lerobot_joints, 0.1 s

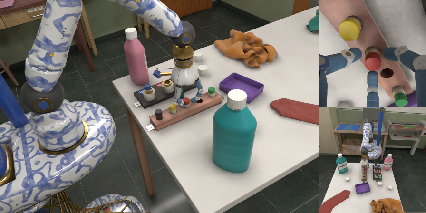R joints 8 26 -1 111 1 42 -38, 483 -63 62, 0 0 -100, 88 47 0, 37, tips 0 -27 146, 23 13 146, -23 13 146. Torso joints 589. Base. Camera 120 -693 669, 29 70 -65, 88 -46 -11
{"j1.pos": 8.2, "j2.pos": 26.4, "j3.pos": -0.6, "j4.pos": 111.2, "j5.pos": 0.8, "j6.pos": 42.4, "j7.pos": -37.5, "grip.pos": 26, "thumb_x.pos": 0.0, "thumb_y.pos": -26.6, "thumb_z.pos": 146.0, "index_x.pos": 22.9, "index_y.pos": 13.3, "index_z.pos": 146.4, "middle_x.pos": -22.6, "middle_y.pos": 13.2, "middle_z.pos": 146.1, "t1.pos": 589.5, "forward.pos": 0.0, "left.pos": 0.0, "turn_left.pos": 0.0}

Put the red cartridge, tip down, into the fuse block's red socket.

{"j1.pos": 8.1, "j2.pos": 26.3, "j3.pos": -0.5, "j4.pos": 111.6, "j5.pos": 0.8, "j6.pos": 42.1, "j7.pos": -37.4, "grip.pos": 17, "thumb_x.pos": 0.0, "thumb_y.pos": -21.0, "thumb_z.pos": 146.0, "index_x.pos": 18.4, "index_y.pos": 10.8, "index_z.pos": 146.4, "middle_x.pos": -19.1, "middle_y.pos": 10.7, "middle_z.pos": 146.1, "t1.pos": 589.5, "forward.pos": 0.0, "left.pos": 0.0, "turn_left.pos": 0.0}
